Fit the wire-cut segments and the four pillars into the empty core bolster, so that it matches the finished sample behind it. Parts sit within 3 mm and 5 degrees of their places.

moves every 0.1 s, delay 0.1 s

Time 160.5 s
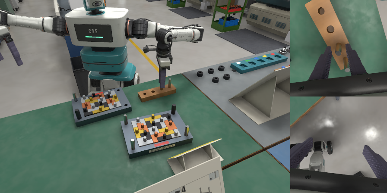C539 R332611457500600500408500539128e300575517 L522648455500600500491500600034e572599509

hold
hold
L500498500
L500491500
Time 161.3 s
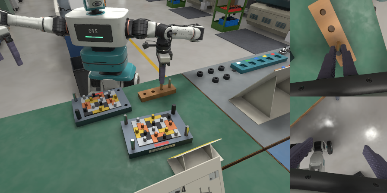C539 R332611457500600500408499539128e300575517 L521642455500600500491500600015e572597506

L451486498
L441491498e484458447
L438494499e474454445
L437497499e467456446
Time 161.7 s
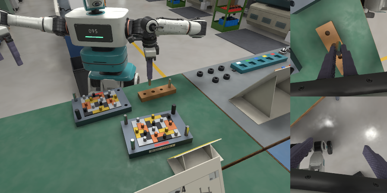C539 R332611457499600500408499539128e300575517 L499635454501600500491500600015e564577481

L437500499e458461447
L439503498e454468452
L443507499e451476458
L457510499e461487470
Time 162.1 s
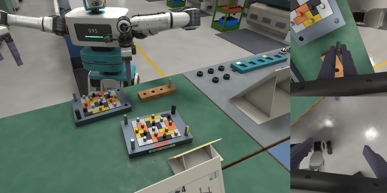C539 R332611457499600500408499539128e300575517 L473635454501600500491500600015e544562459

L473512499e475495482
L487508499
hold
hold
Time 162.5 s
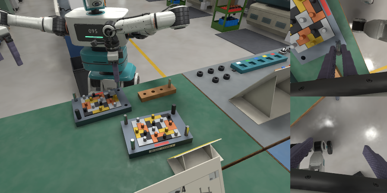C539 R332611457500600500408499539128e300575517 L462639454500600500491500600015e537561454

L500500500500501500500
hold
hold
L501504499
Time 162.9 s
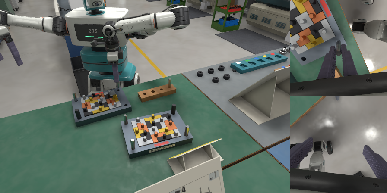C539 R332611457500600500408499539128e300575517 L462639454500600500492500600015e537561454

L501508499
L501509500
L500509500
L500511500
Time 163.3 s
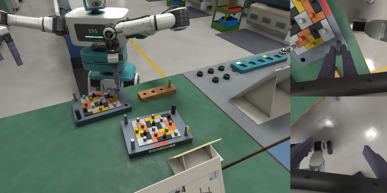C539 R332611457500600500408500539128e300575517 L463642454500600500492500600015e537563453

L500512500
L500512500
L500511500
L500506500
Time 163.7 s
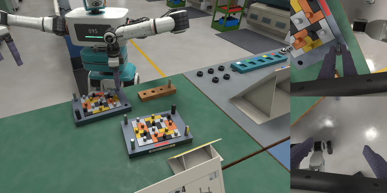C539 R332611457500600500408499539128e300575517 L463648454500600500492500600015e536565452

L500502500
hold
hold
L500501500500500500510
L500501500500500500509
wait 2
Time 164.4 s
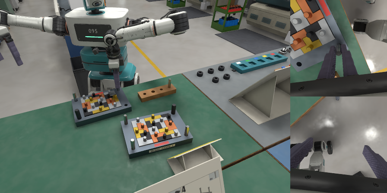C539 R332611457500600500408499539128e300575517 L463648454500600500492500600015e536565452

hold
hold
L500495500
L500486500
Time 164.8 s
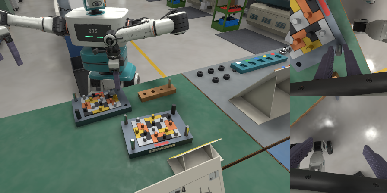C539 R332611457500600500408500539128e300575517 L463649454500600500492500600024e536565451

L501478500500500500512
L504474500e507488510
L517476501500501500500
L536481503500502500500
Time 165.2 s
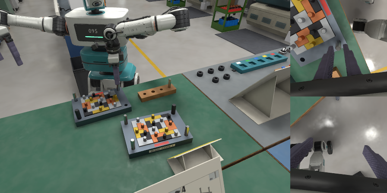C539 R332611457500600500408500539128e300575517 L463640454500600500492500600024e538562454

L551486505500503500500
L559491505500504500500
L562495506500505499500
L563497506500505499500
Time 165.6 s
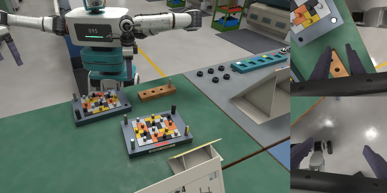C539 R332611457500600500408500539128e300575517 L487633455499600500497500600036e562575478

L563499506501504499500
L563502505501504498500
L562504505500505498500
L560507505500505498500e505541548
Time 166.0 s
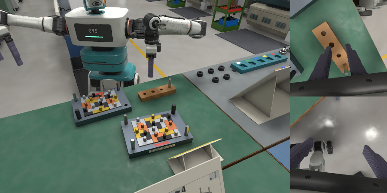C539 R332611457500600500408500539128e300575517 L510633458498600500503500600036e571589497

L551511505500503498500e500528540
L535514503500502498500e499513531
L520511502e499503518
L508505500
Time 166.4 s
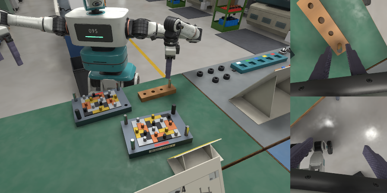C539 R332611457500600500408500539128e300575517 L532638460499600500509500600036e571602517

hold
hold
hold
L501509499
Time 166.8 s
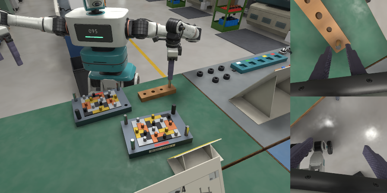C539 R332611457500600500408500539128e300575517 L533638460500600500509500600036e571602517

L501517499e499496508
L501519500e499493510
L500517500e500493511
L500513500
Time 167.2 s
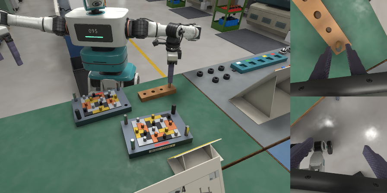C539 R332611457500600500408499539128e300575517 L534645459500600500509500600036e571600521

L500508500500500500464
L500504500
hold
hold
